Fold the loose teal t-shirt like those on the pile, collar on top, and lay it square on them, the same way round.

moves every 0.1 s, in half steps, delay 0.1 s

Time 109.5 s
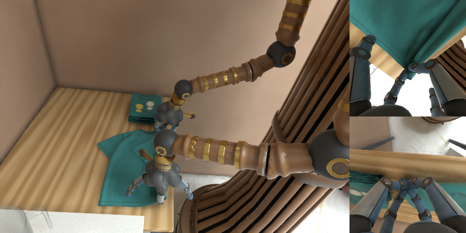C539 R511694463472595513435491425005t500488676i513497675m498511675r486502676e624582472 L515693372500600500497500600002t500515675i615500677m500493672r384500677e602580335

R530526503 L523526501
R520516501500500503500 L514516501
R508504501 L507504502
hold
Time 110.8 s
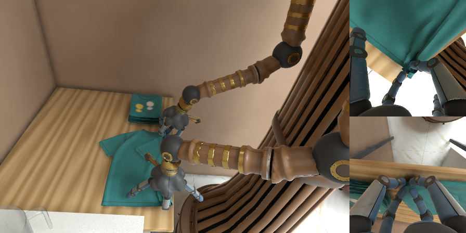C539 R516696464469594513435489425026t500477679i523500678m500522679r477500678e629581471 L519696372500600500497500600029t500525679i640500663m500477678r357500660e604580333

R502462499499502493500t500493500i507500500m500508500r493500500 L501466502t500507500
R500460500501502492500t500498500i502500500m500502500r498500500 L501460502i505500496e504496483
R496460498502502487500t500493500i507500500m500506500r493500500 L497460503e499496487
R492462497501502483500t500498500i503500500m500502500r497500500 L488462508i503500497e497500500
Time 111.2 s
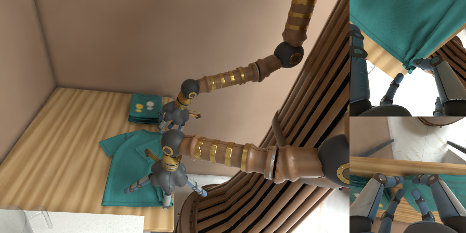C539 R516688464474596513434492425039t500471679i529500679m500529679r472500679e628581471 L518688373500600500497500600044t500532679i644500659m500468679r354500658e605579330

R485466495500502482500t500493500i507500500m500507500r492500500 L481466514
R483472493500502482500i506500500m500506500 L478472517
R489482496 L486482512
Rt500498500 L498494504
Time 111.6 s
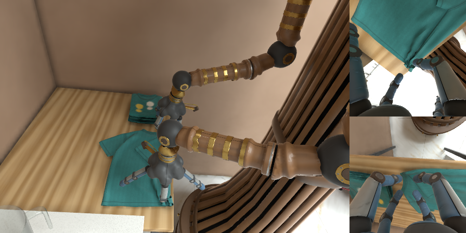C539 R513682462486598513432501426052t500464679i536500679m500535679r464500679e620582473 L514682375500600500497500600045t500532679i646500657m500468679r354500658e604580333

L503498500
hold
L503500500t500498500m500501500
L508506503t500496498i499500501m500504498
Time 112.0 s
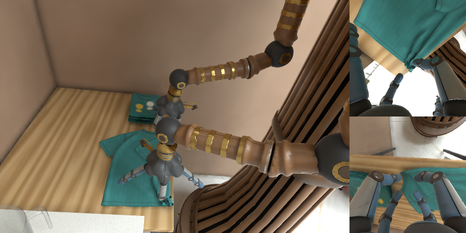C539 R513681462487598513432501426055t500463679i537500679m500537679r463500679e620582473 L514681375500600500497500600045t500532679i646500657m500468679r354500658e604580333

L514512507t500498500i500499500m500502500
L518518508t500499500i500500501m500501500
L518520508t500496499i496500503m500505498r502500502
L517522507t500497501i500501500m500503501r500500499
